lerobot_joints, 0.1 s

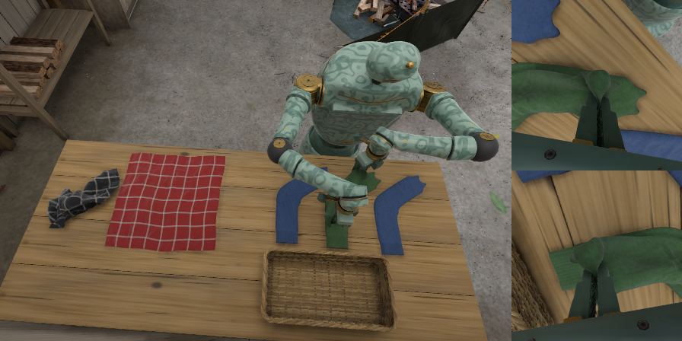R joints 108 23 -81 82 131 -123 12, 607 -113 876, 1 -1 -100, -100 2 -1, 5. L joints 127 15 -96 120 134 -96 161, 391 9 878, 0 0 -100, -48 87 0, 3. Torso joints 158. Base. Camera 982 -398 1900, -48 -2 -88, -7 100 1
{"right_j1.pos": 108.3, "right_j2.pos": 23.2, "right_j3.pos": -80.8, "right_j4.pos": 81.7, "right_j5.pos": 131.2, "right_j6.pos": -123.4, "right_j7.pos": 12.5, "right_grip.pos": 4, "left_j1.pos": 126.7, "left_j2.pos": 14.7, "left_j3.pos": -96.2, "left_j4.pos": 120.2, "left_j5.pos": 133.9, "left_j6.pos": -95.9, "left_j7.pos": 161.2, "left_grip.pos": 3, "t1.pos": 157.9, "forward.pos": 0.0, "left.pos": 0.0, "turn_left.pos": 0.0}

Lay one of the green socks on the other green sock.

{"right_j1.pos": 105.9, "right_j2.pos": 23.1, "right_j3.pos": -80.4, "right_j4.pos": 81.8, "right_j5.pos": 128.2, "right_j6.pos": -122.0, "right_j7.pos": 10.9, "right_grip.pos": 6, "left_j1.pos": 123.6, "left_j2.pos": 14.6, "left_j3.pos": -96.8, "left_j4.pos": 120.4, "left_j5.pos": 130.3, "left_j6.pos": -95.8, "left_j7.pos": 162.1, "left_grip.pos": 3, "t1.pos": 158.2, "forward.pos": -0.2, "left.pos": 0.0, "turn_left.pos": 0.0}
